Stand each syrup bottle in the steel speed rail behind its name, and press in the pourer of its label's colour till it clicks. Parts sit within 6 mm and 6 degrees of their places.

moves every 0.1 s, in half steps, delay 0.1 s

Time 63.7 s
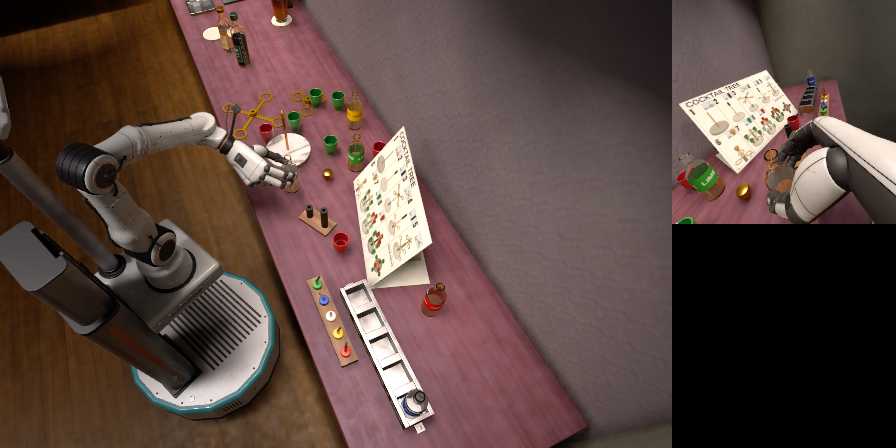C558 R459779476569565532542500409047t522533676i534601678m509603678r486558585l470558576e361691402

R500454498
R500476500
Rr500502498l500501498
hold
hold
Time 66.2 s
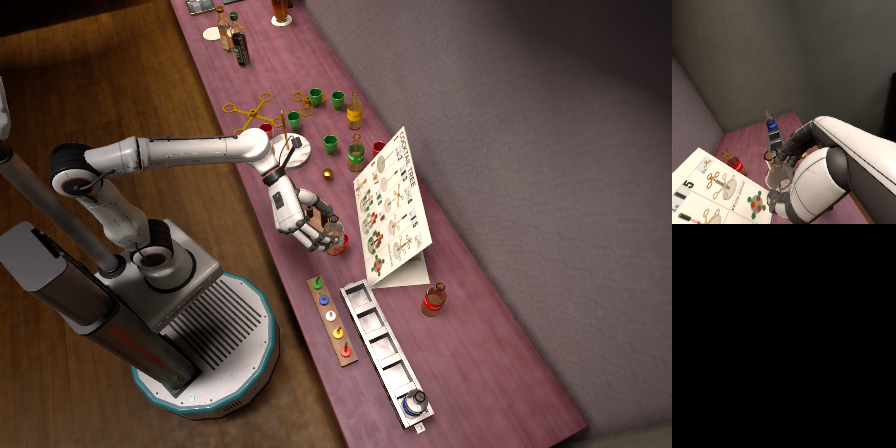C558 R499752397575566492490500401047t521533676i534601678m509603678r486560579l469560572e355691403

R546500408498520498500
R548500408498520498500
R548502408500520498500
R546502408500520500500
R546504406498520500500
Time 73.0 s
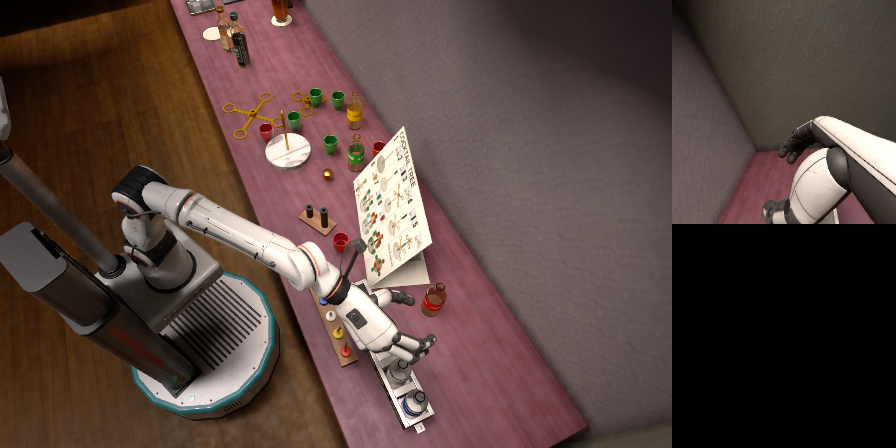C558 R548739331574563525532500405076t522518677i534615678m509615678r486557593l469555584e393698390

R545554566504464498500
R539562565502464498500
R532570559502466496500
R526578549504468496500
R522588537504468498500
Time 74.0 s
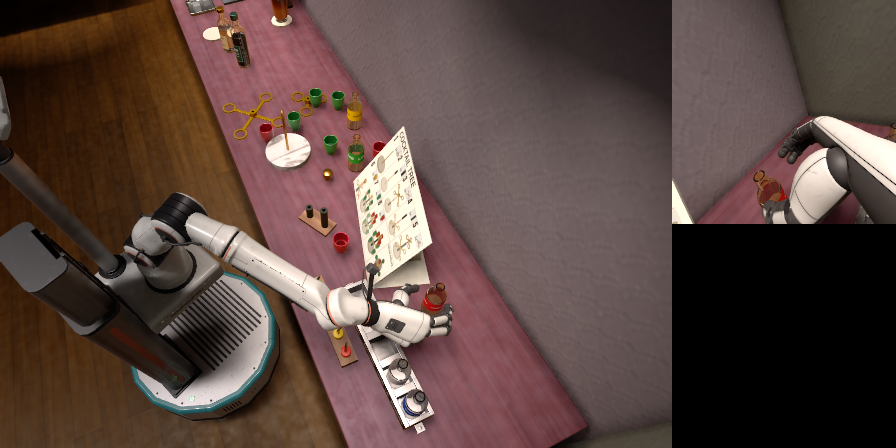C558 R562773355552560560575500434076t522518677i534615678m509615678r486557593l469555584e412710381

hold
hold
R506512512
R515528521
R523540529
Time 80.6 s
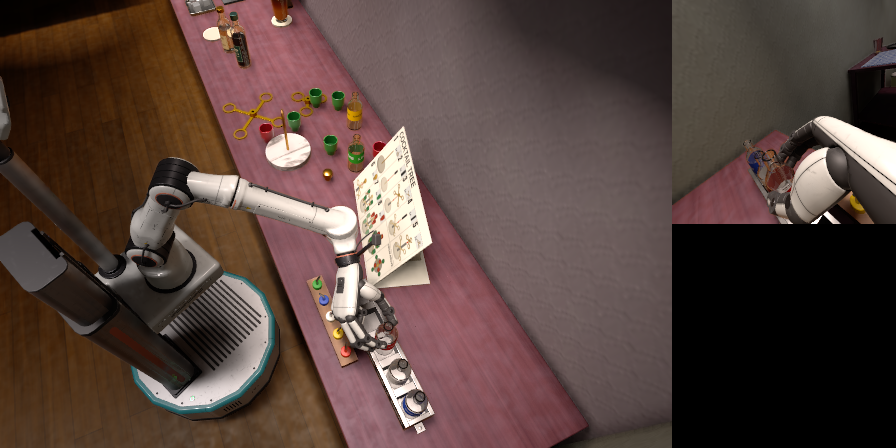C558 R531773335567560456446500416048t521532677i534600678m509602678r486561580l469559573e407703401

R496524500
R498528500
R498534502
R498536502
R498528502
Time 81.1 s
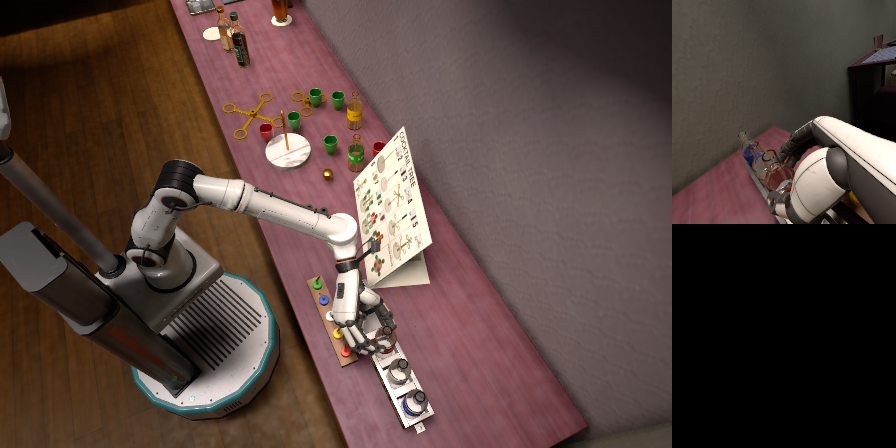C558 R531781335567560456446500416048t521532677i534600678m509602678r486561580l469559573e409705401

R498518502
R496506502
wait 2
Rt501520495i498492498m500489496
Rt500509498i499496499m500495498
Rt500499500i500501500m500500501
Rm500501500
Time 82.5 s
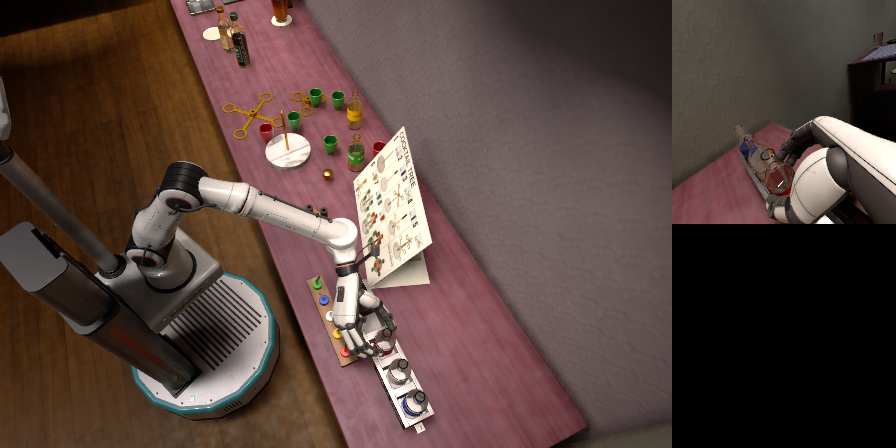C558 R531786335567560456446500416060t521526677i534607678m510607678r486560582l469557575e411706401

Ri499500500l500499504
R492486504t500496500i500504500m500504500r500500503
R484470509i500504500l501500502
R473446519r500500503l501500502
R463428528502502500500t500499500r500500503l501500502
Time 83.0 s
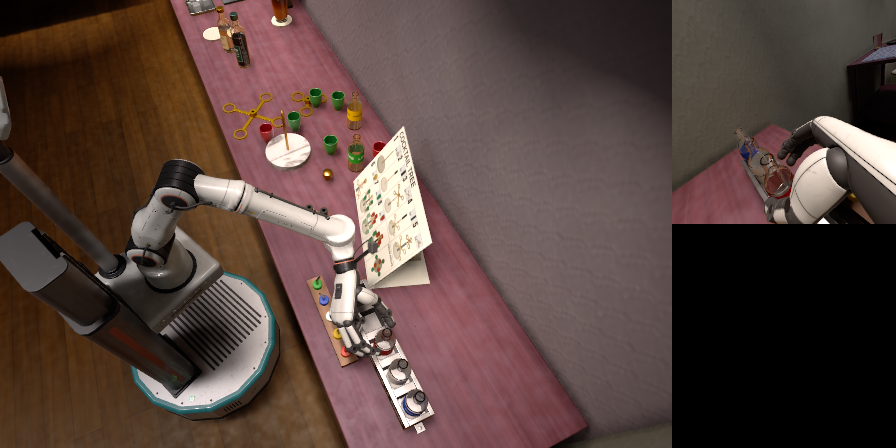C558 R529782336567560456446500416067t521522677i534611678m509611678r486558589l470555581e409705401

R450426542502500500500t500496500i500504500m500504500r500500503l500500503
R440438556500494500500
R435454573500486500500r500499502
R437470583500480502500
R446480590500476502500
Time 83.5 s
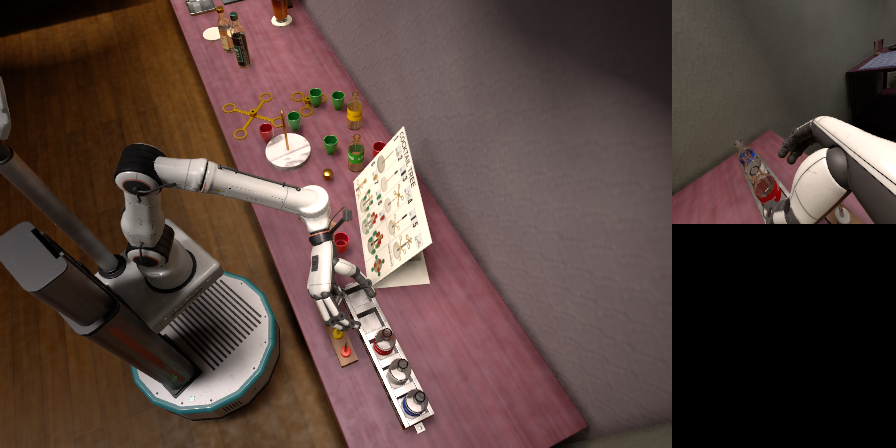C558 R515766351570560461452500412075t521518677i534615678m509615678r486557593l469555584e389695405

R456486594502474502500
R466488599502474502500
R478492603500476502500
R488494605500476502500
R496496604502476502500
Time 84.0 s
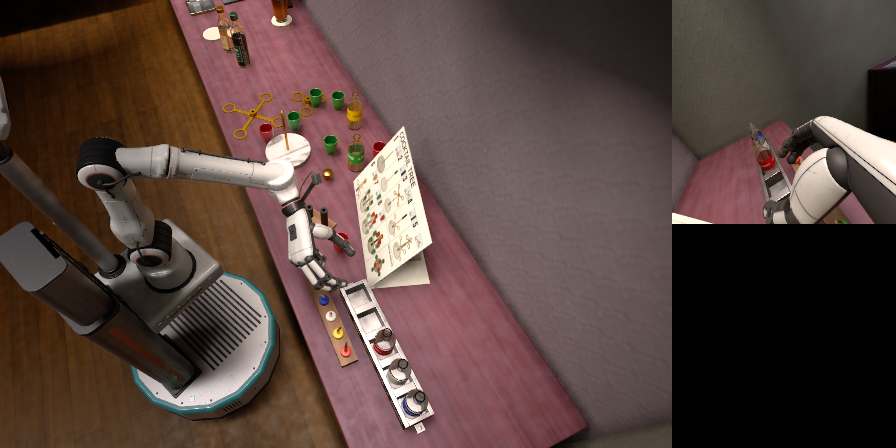C558 R506763379576561478473499404075t521518677i534615678m509615678r486557594l469555584e369691406

R500496606502476502500
R502496608502476502500
R502494606502476500500
R504494606502476500500
R502496606502476502500
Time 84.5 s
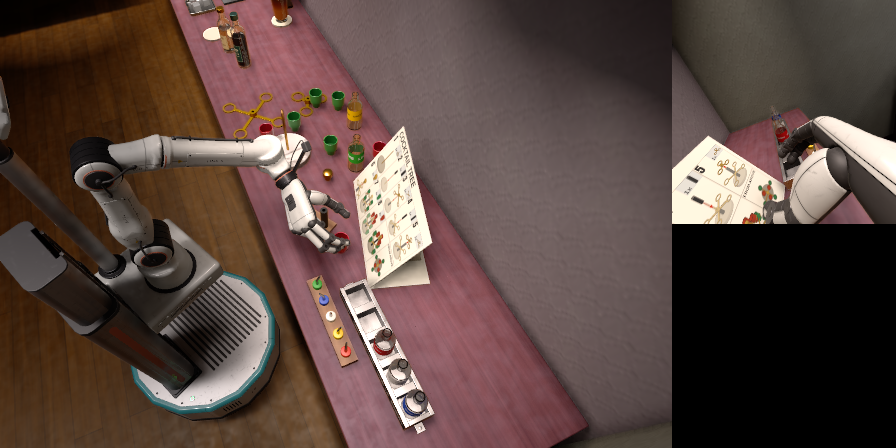C558 R505761408579561494493500400075t521518677i534615678m509615678r486557594l469555584e365691406

R500496606500474502500
R496494608500472500500
R494494606502474500500
R494498606502474502500
R494500604500474502500
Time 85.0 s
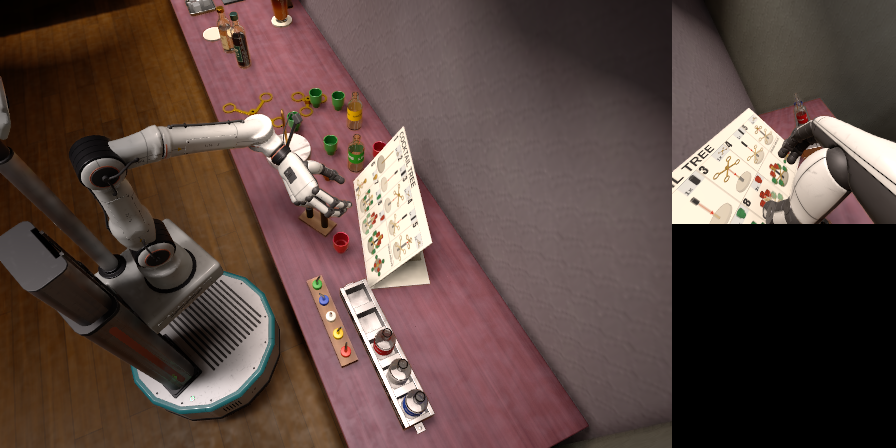C558 R504760438578562511515499401075t521518677i534615678m509615678r486557594l469555584e365691407

R496504608502474500500
R498506608502474500500
R502510606500476502500
R502514604500478502500
R504518606502478500500
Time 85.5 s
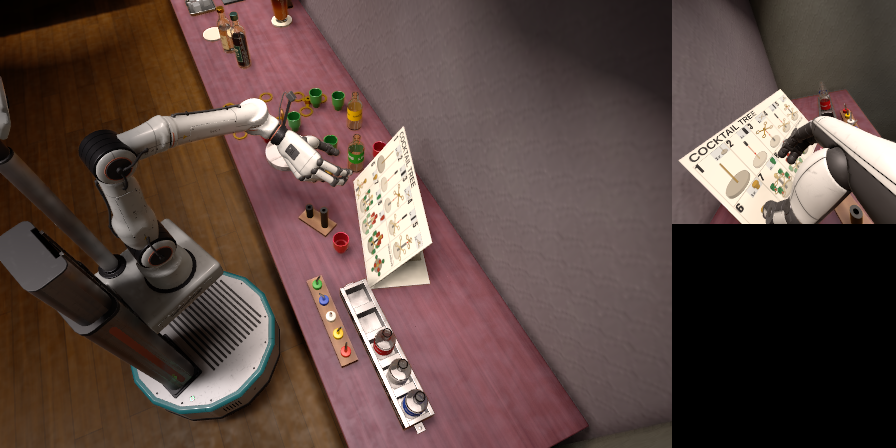C558 R503762468573563527535499407075t521518677i534615678m509615678r486557594l469555584e370692412

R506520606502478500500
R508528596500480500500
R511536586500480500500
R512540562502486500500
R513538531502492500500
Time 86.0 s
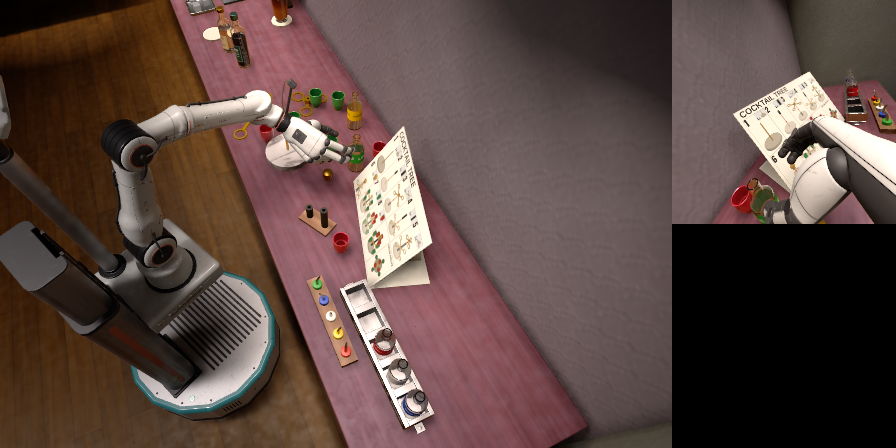C558 R505770494567563539551499414075t521518677i534615678m509615678r486557594l469555584e378694423

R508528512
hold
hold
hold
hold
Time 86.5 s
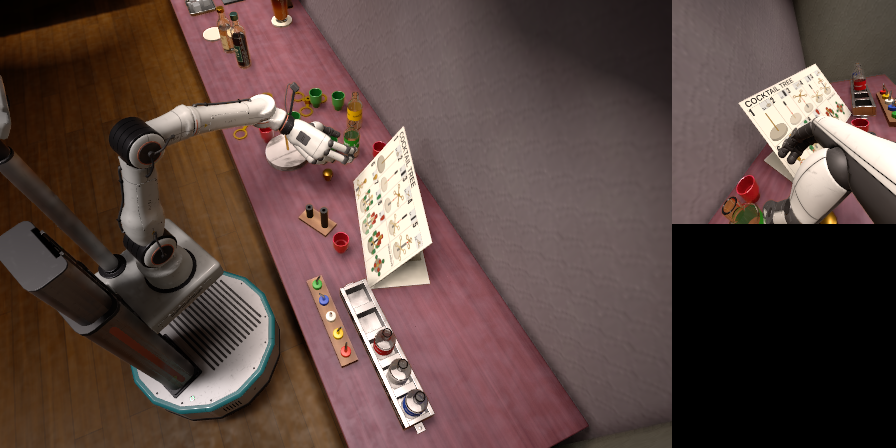C558 R507775497566563541553500415075t521518677i534615678m509615678r486557594l469555584e381696427

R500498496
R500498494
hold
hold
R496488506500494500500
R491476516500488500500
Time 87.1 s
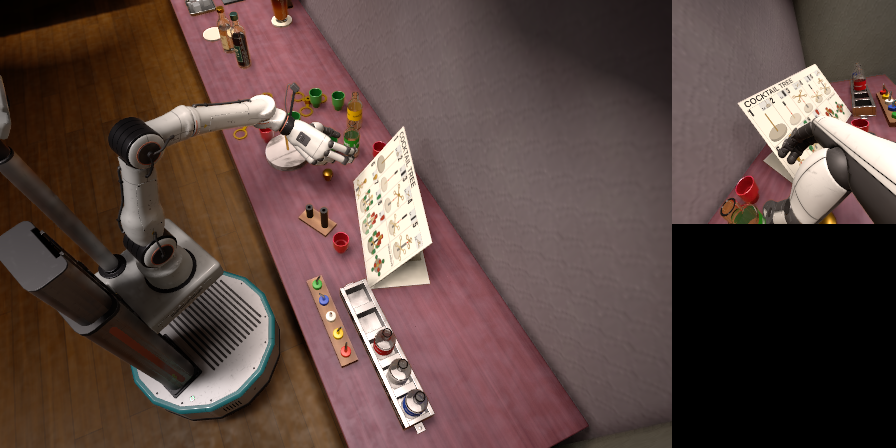C558 R507775497566563541553500415075t521518677i534615678m509615678r486557594l469555584e381696426

R485466529500480500500
R484468539500472500500
R492488538502472500500
R501514532502478500500
R509530522500486500500
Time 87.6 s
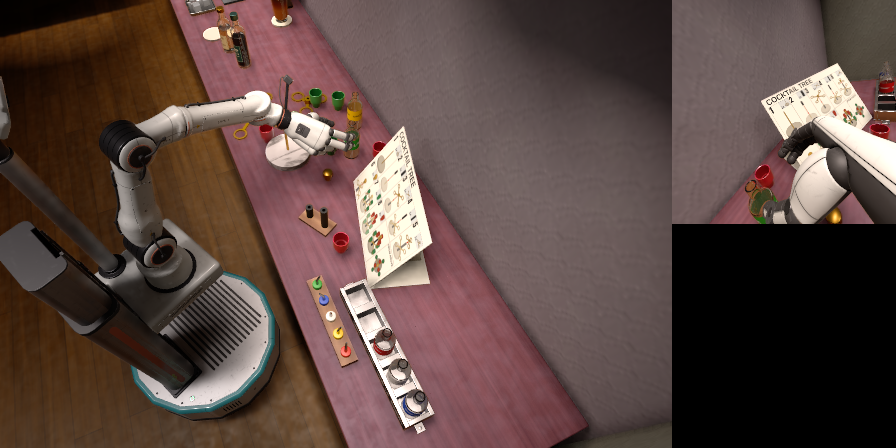C558 R503769506557563553568500427075t521518677i534615678m509615678r486557594l469555584e378694422

R511532514500492500500
R506520506
hold
hold
hold
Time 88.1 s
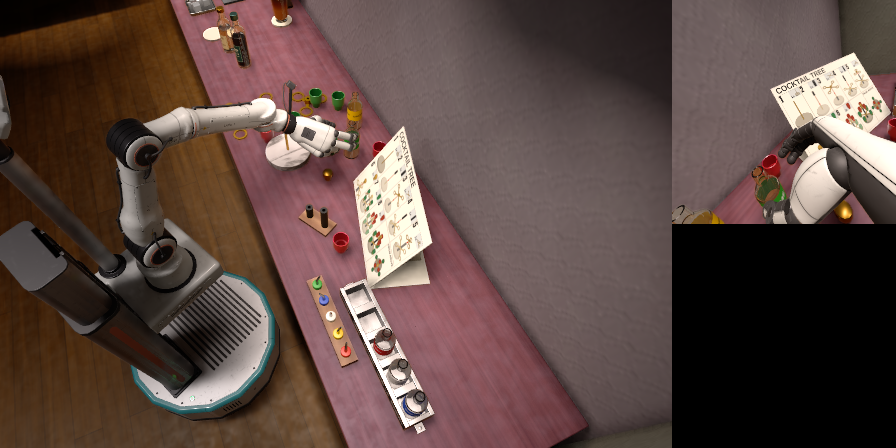C558 R505775510553563557573500432075t521518677i534615678m509615678r486557594l469555584e380695424

R508512508
R517526517
R523538525
R527540529t500504500i500497500m500497500
R525538525t500505500i500495500m500495500
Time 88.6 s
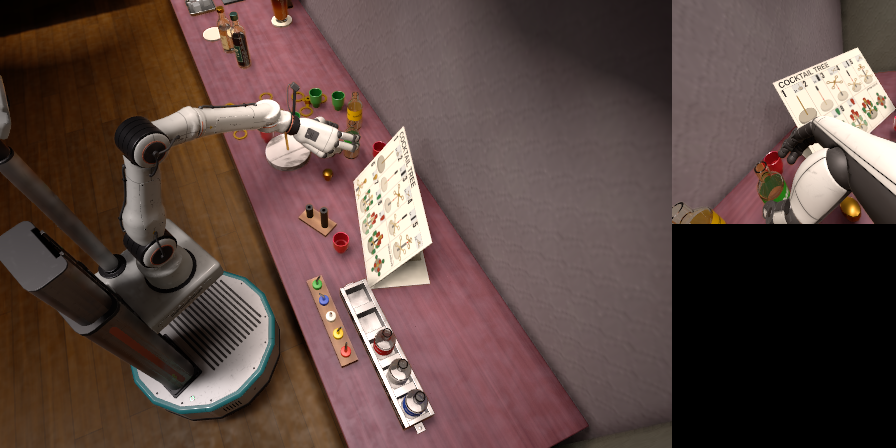C558 R508780514553563557573500432075t521518677i534615678m509615678r486557594l469555584e385697429

R519530519t500501500i500499500m500499500
R508514510t501506499i500498500m500498499r500500499l501500499
Rt500501500m500498500r499500500l501500500
Rt500503500i500498500m500497500
Rt500508499i500495499m500495499r500501496l500501497
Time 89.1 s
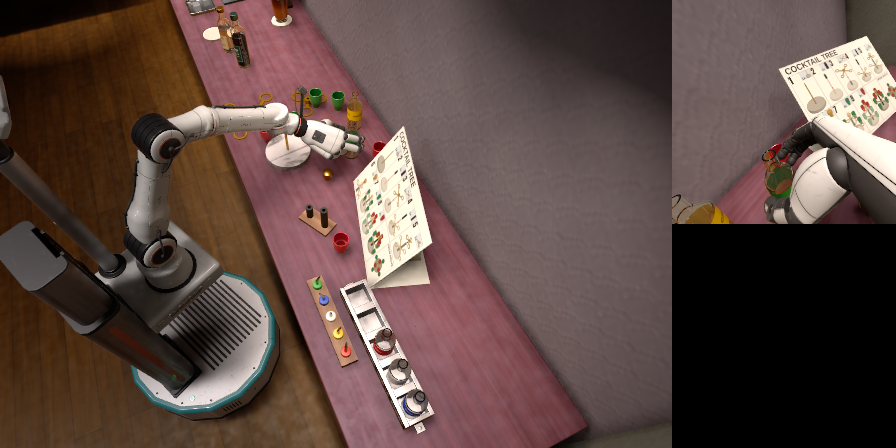C558 R513787518553563557573500432065t521524676i534611678m509611677r486557593l470555584e390701435

Rt500502500i500498500m500498500r501500500l500500501
Rt500505500i500494500m500494500r500500501
Rt500508501i500490501m500490501
Rt500509500i500489500m500489500
Rt500502500i500501500m500500499l501500499
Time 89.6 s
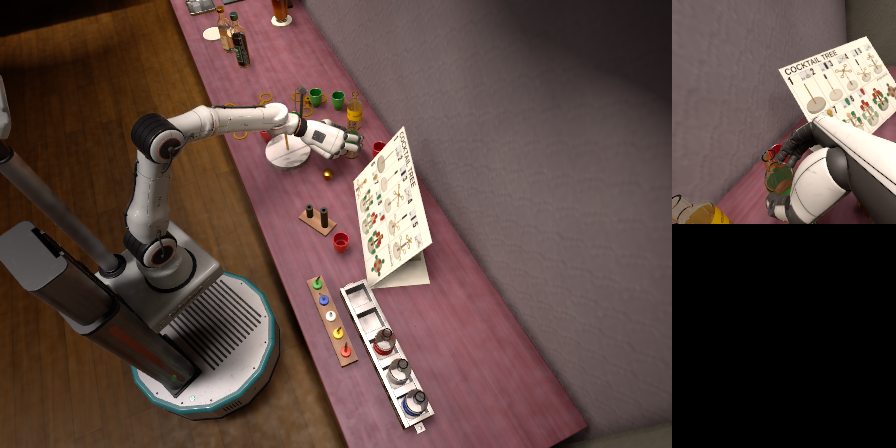C558 R513787518553563557573500432051t521531677i534603678m509603678r486557593l470555585e390701435

Rt501512497i499500499m500498498r500500497l501501497
Rt501520495i499495498m500494497r500500496l501500496
Rt501519495i499492498m500491497r500500496l501501496
R500496498t501520496i499488498m500487497r500500496l501501496
R500482498r500501496l501501496
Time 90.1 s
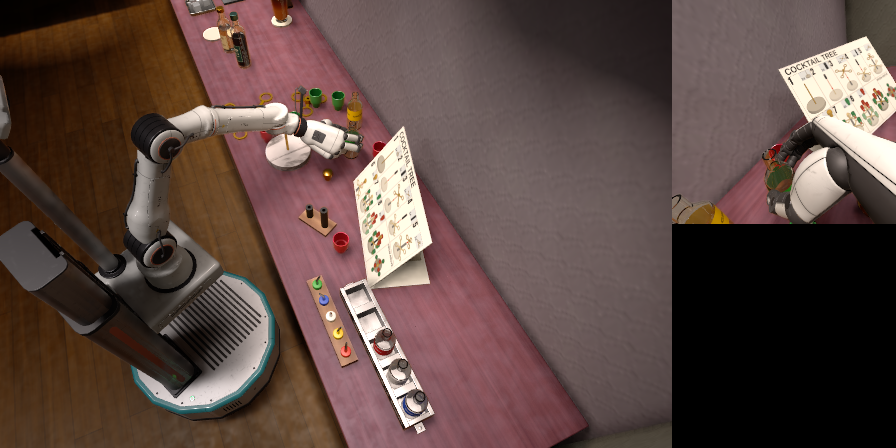C558 R513787518553563557573500432048t522534676i534603678m509604678r486557590l470556581e390701435

R500462498r500501496
R498438498r500501496l500501497
R498424498
R498432498t502522495r500501496l500501497
R498452498
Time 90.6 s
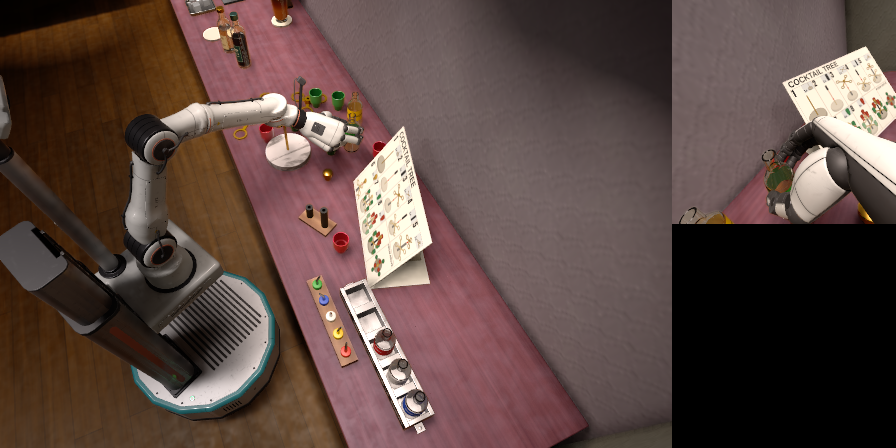C558 R513775518553563557573500432048t521533676i534601678m509602678r486558583l470558576e387699432

R500476498r499501497l500501497
hold
Rr499502499
R498496498
R498494498
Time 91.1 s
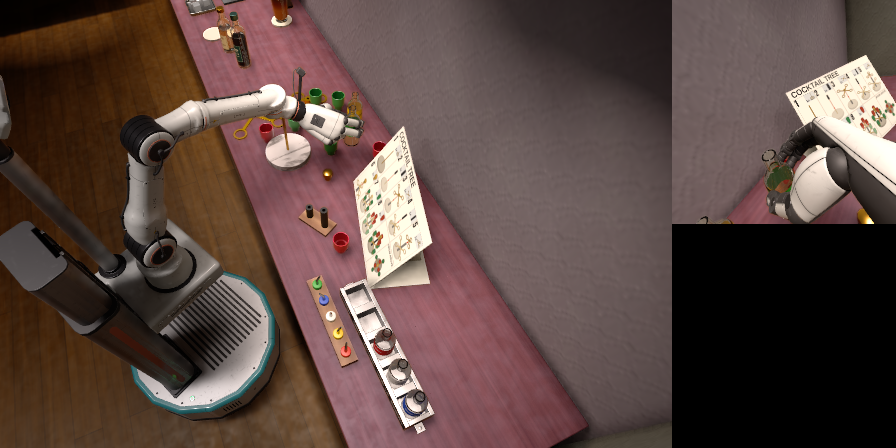C558 R513769518553563557573500432048t522533676i534601678m509602678r486559580l469559572e386698430

R498480494500502500500
R497462486500506500500
R497444466500514500500
R498440442500520500500
R501448420500524500500
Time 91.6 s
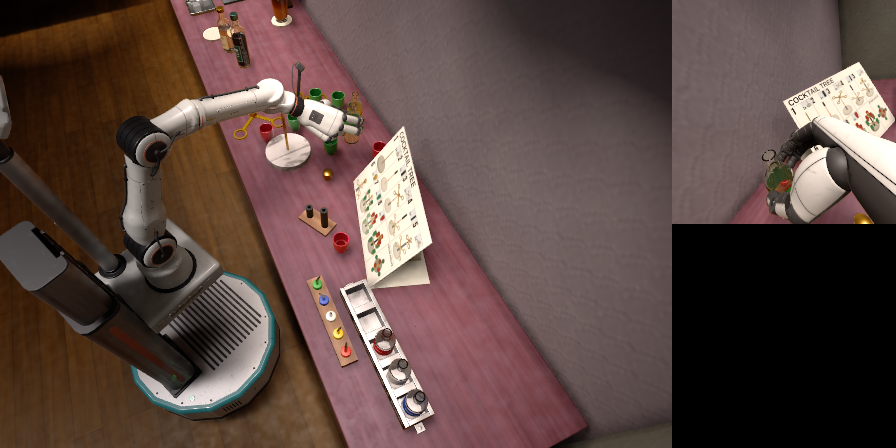C558 R513762515556563554569500428048t522533676i534601678m509602678r485560580l469559572e384697428

R502460406500524500500
R502470398500526500500
R502476396500526500500
R502482396500526500500
R504486394500526500500
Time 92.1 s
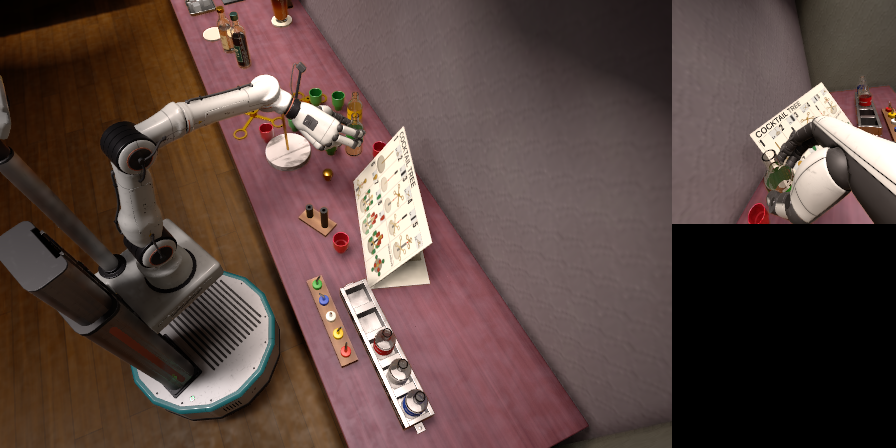C558 R514752490566563540552500414048t522533676i534601678m509602678r485560580l469559572e378694420

R504488394500528500500
R504490396498528500500
R504490396498528500500
R506492396498528500500
R506494394500528500500
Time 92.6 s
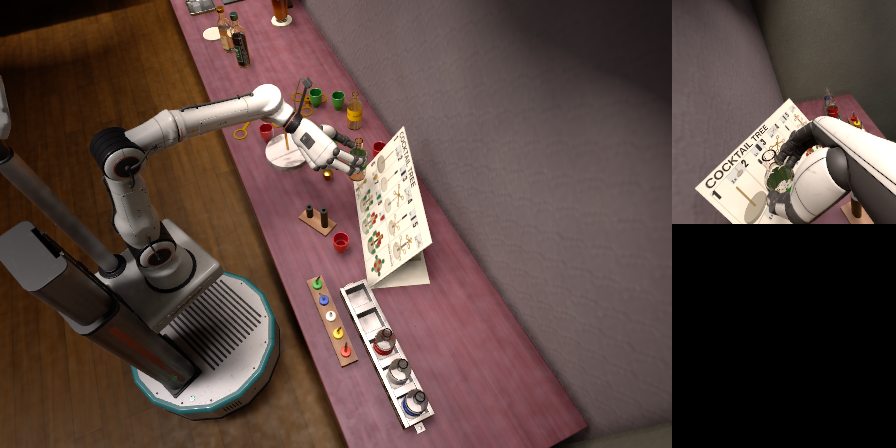C558 R516749461574563524530501405048t522533676i534601678m509602678r485560580l469559572e374692414

R506496394500528500500
R506498396498528500500
R506500396498530500500
R506500396498530500500
R506502398498528500500
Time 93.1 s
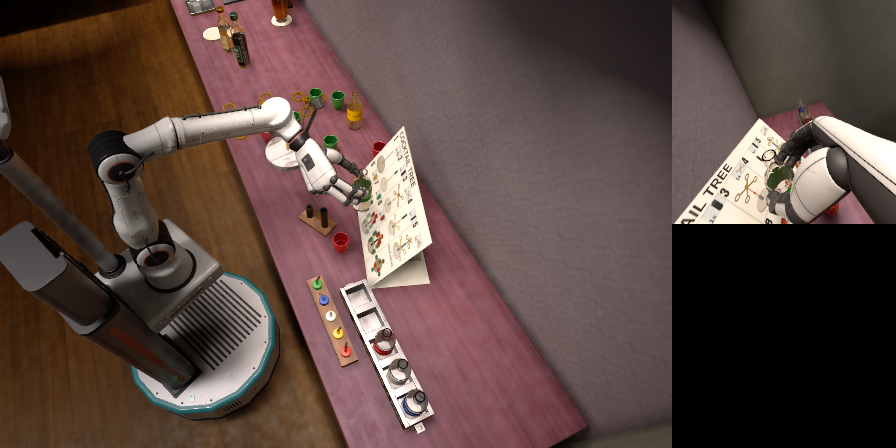C558 R518748431577563504505501400048t522533676i534601678m509602678r485560580l469559572e374692412

R508504396498528500500
R508504394498530500500
R508506394500530498500
R506508396500528498500
R506512396498526500500
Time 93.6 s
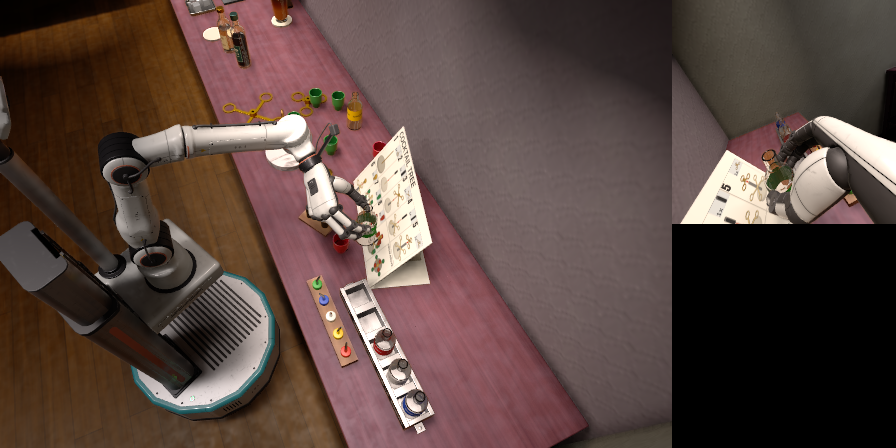C558 R520749402576563485480501402048t522533676i534601678m509602678r485560580l469559572e379693411

R506514398498526500500
R506518398498526500500
R508520398498528500500
R508526398498528500500
R506534404498526498500
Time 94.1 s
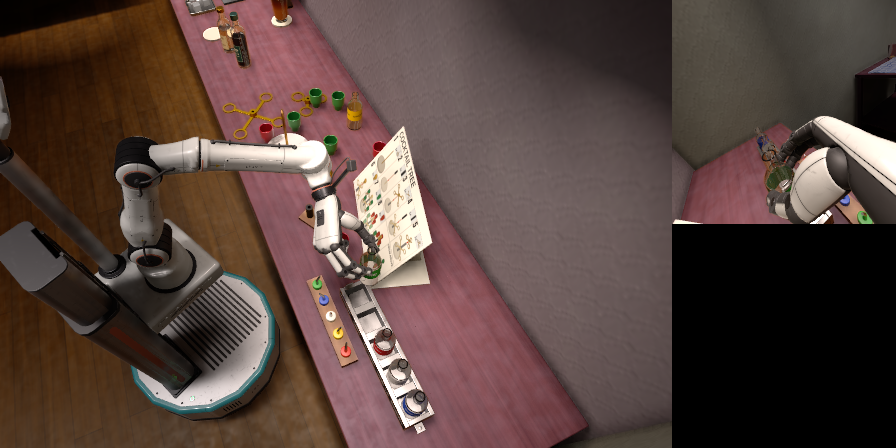C558 R522753374570563467457500410048t522533676i534601678m509602678r485560580l469559572e388695409

R505548420500526498500
R504560440500522500500
R503558466498516500500
R499544486
R498520498
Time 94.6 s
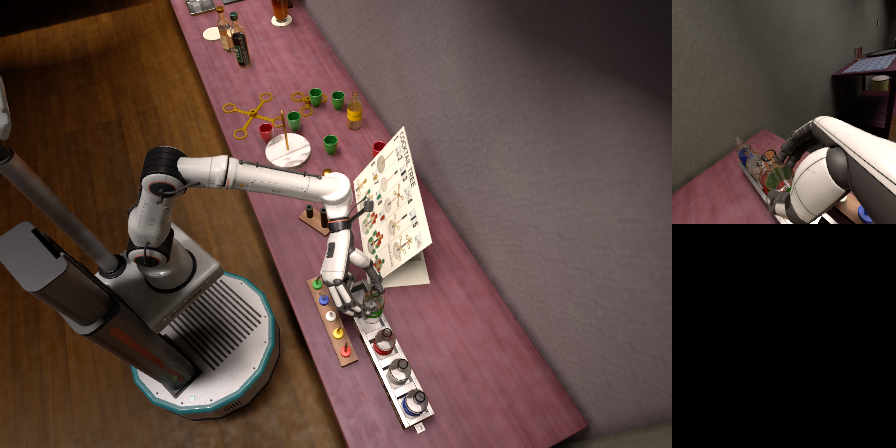C558 R524767354562563453440500420048t522533676i534601678m509602678r485560580l469559572e402701407

hold
hold
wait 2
R496498502
R496498504
hold
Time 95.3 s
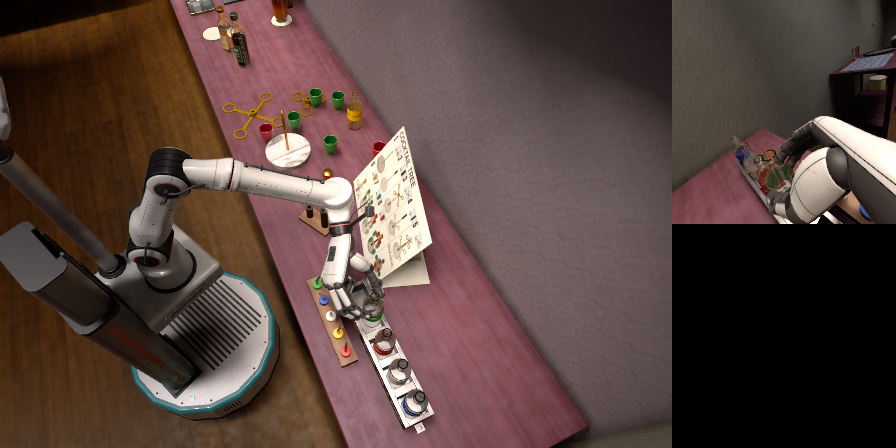C558 R523770353562563453439500421048t522533676i534601678m509602678r485560580l469559572e403701407

hold
hold
R498508498
R498518498
R498522500
R498520500
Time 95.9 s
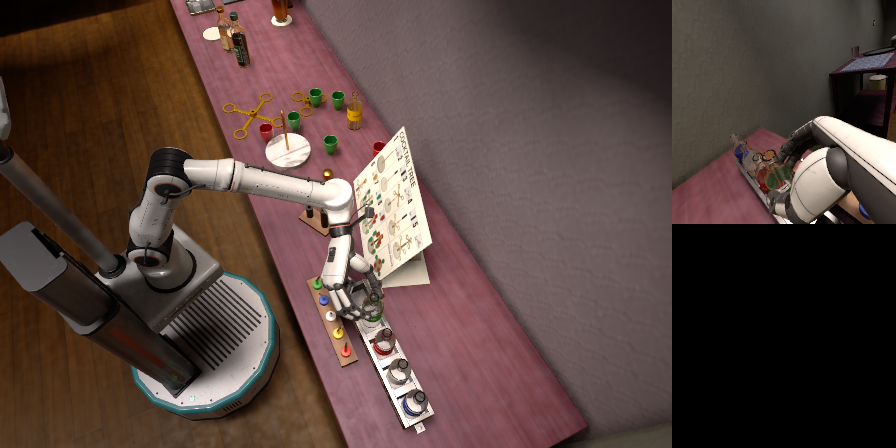C558 R523772354562563453439500421048t522533676i534601678m509602678r485560580l469559572e404702407

R498524500
R498528500
R498534502i499491498m499488496r500501499
R498538502
R498532500
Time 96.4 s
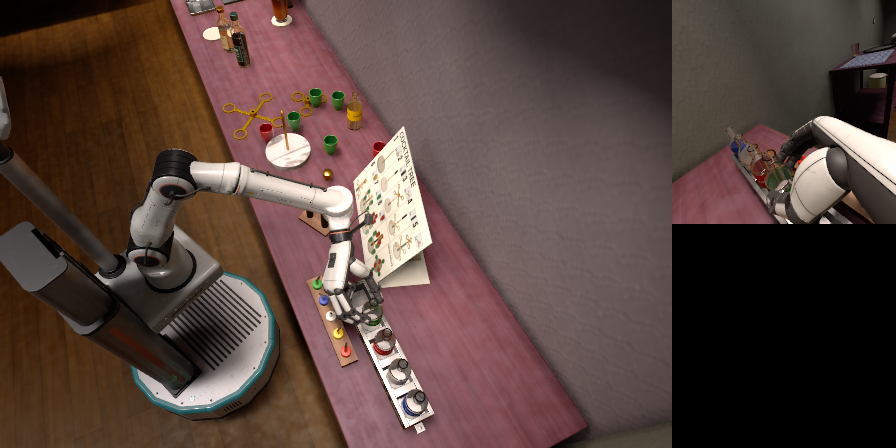C558 R524780354562563453439500421048t522533676i534601678m509602678r485560579l469559572e406703407

R498520500
R496508500
hold
hold
hold
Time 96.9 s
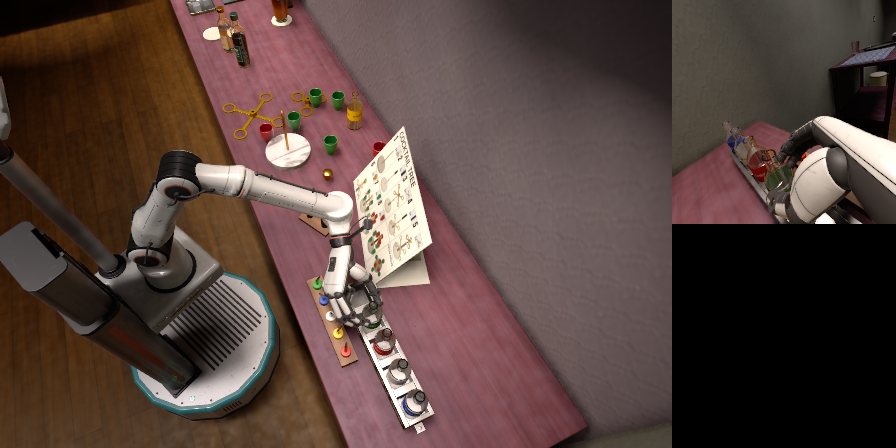C558 R524785354562563453439500421048t522533676i534601678m509602678r486561579l469559572e408704407

R498502500t501511498i499495499m500494498
Rt499500500i500500501m500499500
Rt500499500i500501500m500501500
Rt500499500i500502500m500502500
Rt500499500i500502500m500502500
Rt500498500i500503500m500503500
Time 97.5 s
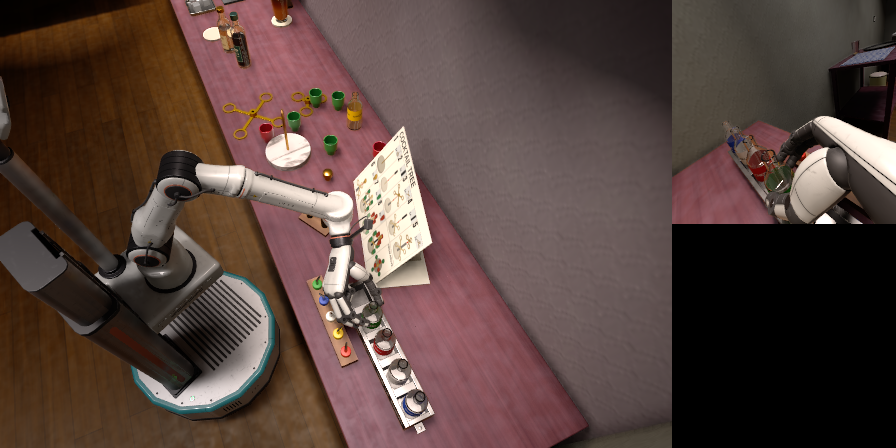C558 R524786354562563453439500421052t522530677i534603678m509604678r486561579l469559572e408704407

Rt500496500i500504500m500503500
Rt500497500m500502500
Rt500498500i500501500r500498506l501498505
Rr500498505l500498504
R494490504t500495500i500504500m500504500r500498509l501498508
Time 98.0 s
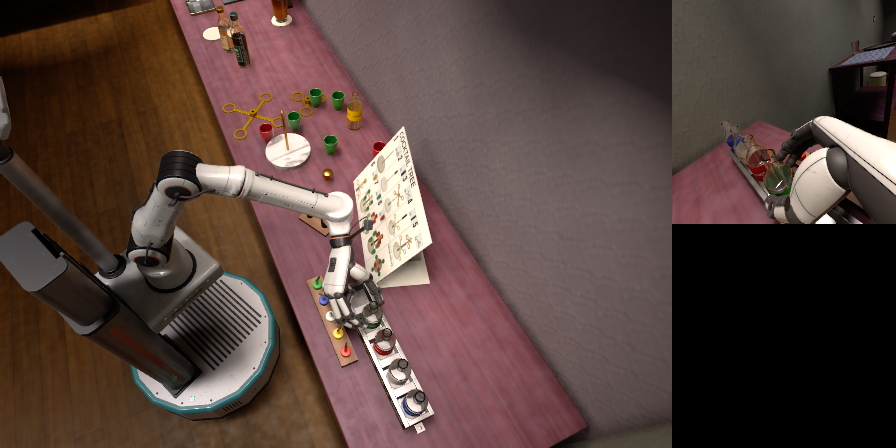C558 R524786354562563453439500421059t522526677i534607678m509607678r486559583l469558575e408704407

R488474508500502500500l501499504
R479452517r500500505
R467432525r500500503l500500502
R456426540t500496500i500504500m500504500r500500503
R444434556500496500500l500500502
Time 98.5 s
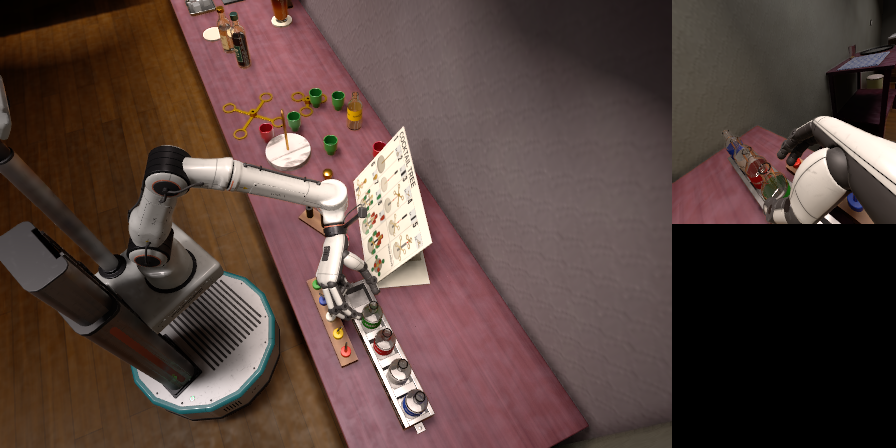C558 R518774358561563452439500421068t522522677i534611678m509611678r486558591l469556581e402701408

R441454570500490500500m500503500r500499502l501500502
R441468580500486500500l501500502
R448480590500482500500
R458486596500480500500l500499501
R468492599500478500500
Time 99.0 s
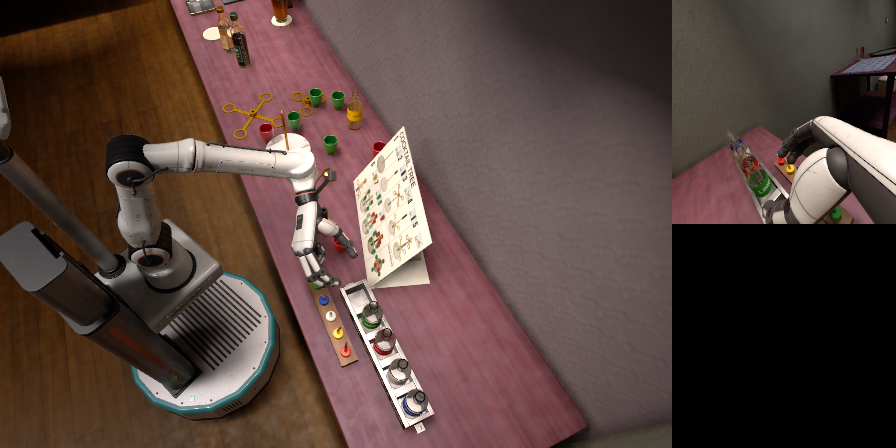C558 R504764380567562460449500414075t522518677i534615678m509615678r486557594l470556584e382694410

R480494601500478500500
R490496602502478502500
R498496604502478502500
R504496606500478500500
R506498606500478500500
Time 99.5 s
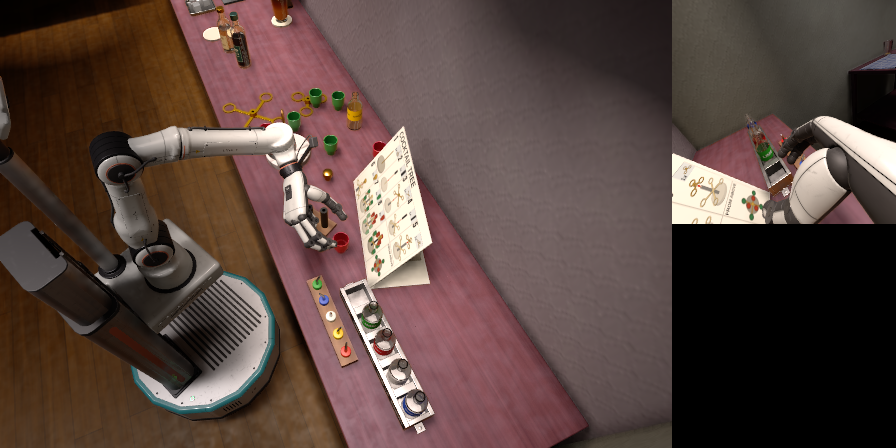C558 R500762408574562474467500406075t522518677i534615678m509615678r486557594l469555584e374692411

R508498604502478500500
R510496604502478500500
R512496606502478500500
R512496606500478500500
R510494604500476500500
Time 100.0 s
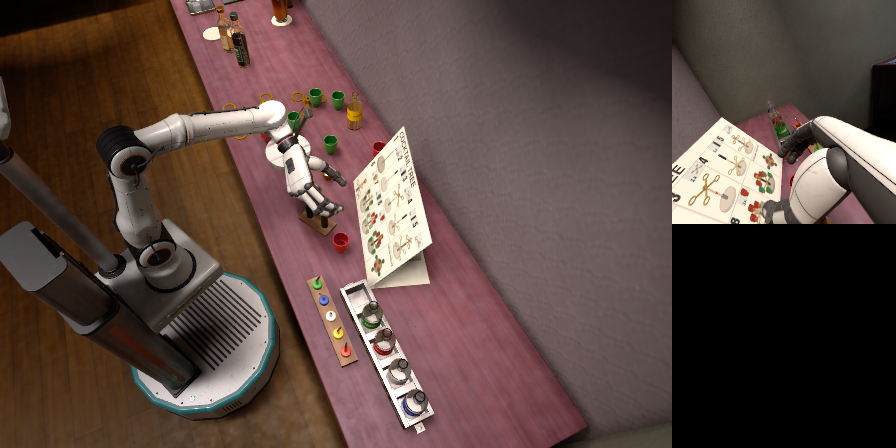C558 R503762438577562488485500401075t522518677i534615678m509615678r486557594l469555584e377693417

R508494604502476500500
R506492604502476500500
R504492606502474500500
R502494606502474498500
R500494604502476498500
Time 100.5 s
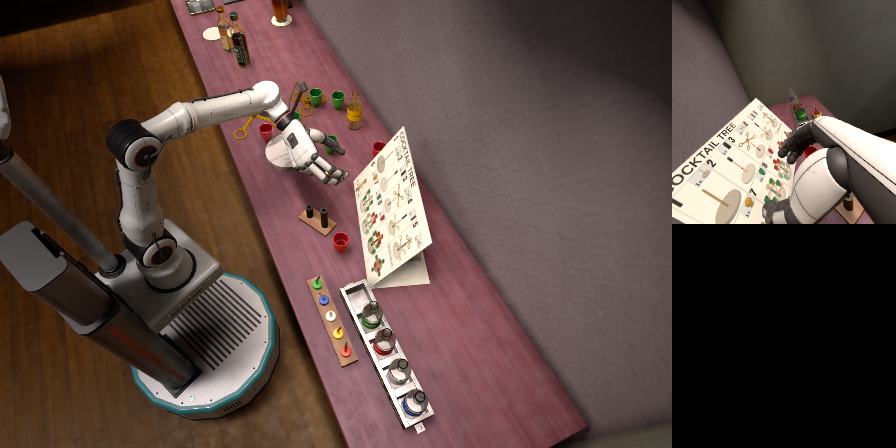C558 R504760467578563504506500400075t522518677i534615678m509615678r486557594l469555584e380695424

R500496604500476500500
R498496606500474500500
R498500604502476500500
R500500606502476500500
R502502604502478498500
